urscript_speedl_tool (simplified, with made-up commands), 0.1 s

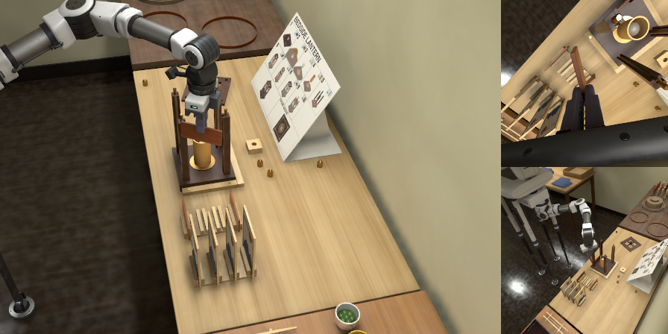R -101 980 1142, -3 100 1, 27 0 96, 4. Base. Camera 1275, 2 70 71, 100 -2 0

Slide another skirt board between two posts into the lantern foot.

speedl(in_tool([0.021, 0.222, -0.134, 0.04, 0.06, -1.21]), a=5)
rq_move(255)
set_base([0.000, 0.000, 0.00])
